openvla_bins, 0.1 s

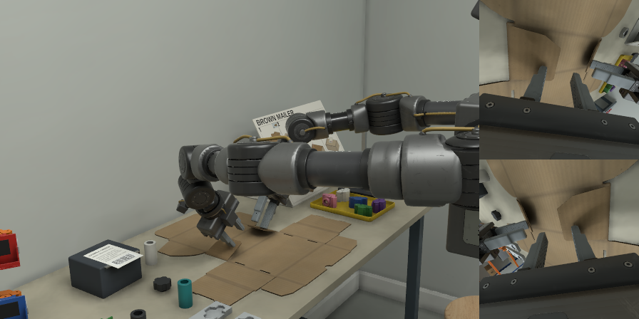R 56 166 1498, -37 89 -27, 50 44 75, 40. L -12 191 1413, 42 60 68, 46 -79 41, 40. Base. Camera 607, -3 -96 -27

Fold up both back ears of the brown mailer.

140 121 128 140 131 119 166 128 125 115 117 126 136 168 128 128 128
